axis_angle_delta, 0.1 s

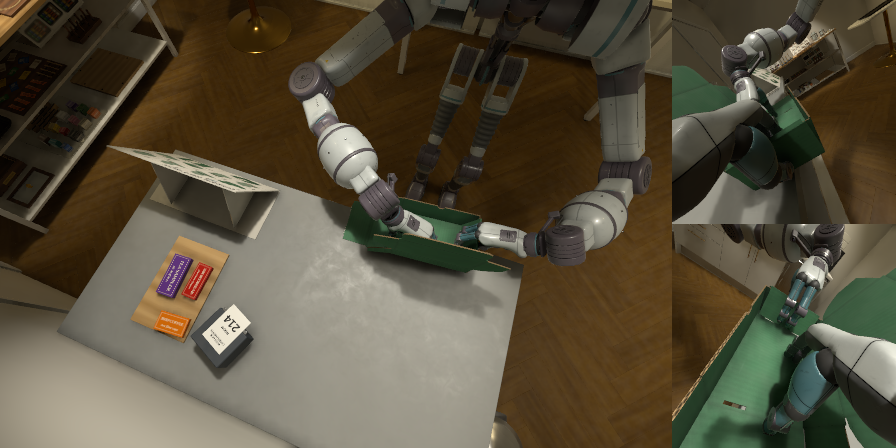R 674 -71 871, 1 2 -100, 7 100 2, 110, tips 22 -7 153, 29 124 155, 6 123 154. L 625 102 885, 3 -29 -96, -8 95 -29, 31, tips 21 -39 151, 30 -90 155, 5 -90 155. Base. Camera 1076 -120 1893, -34 -18 -93, -36 93 -5

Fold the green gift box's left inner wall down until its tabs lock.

right position: 0.0 -0.2 -1.4; rotation: 0.25 0.94 -0.24 0.6; gripper: 9.5; thumb: 0.1 0.8 0.2; index: 0.0 0.0 0.0; middle: -0.1 -0.4 0.1
left position: 0.2 -0.2 -0.9; rotation: 0.99 0.15 0.00 9.7; gripper: 3.1; thumb: 0.0 0.1 0.0; index: 0.0 0.0 0.0; middle: 0.0 0.0 0.0
base: 0.0 0.0 0.0
